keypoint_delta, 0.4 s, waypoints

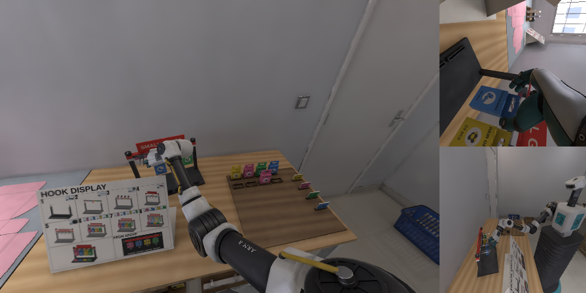R -301 476 568, -31 65 69, -91 -1 -41, 61, tips 15 9 124, 24 85 125, 7 85 126, -10 40 65, -21 39 60. Base. Head -31 33. Camera 672, 1 56 83, 100 -1 0

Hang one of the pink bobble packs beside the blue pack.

R502498504470500488519501506t500512500i500486500m500486500r500500500l500500500 B500500500
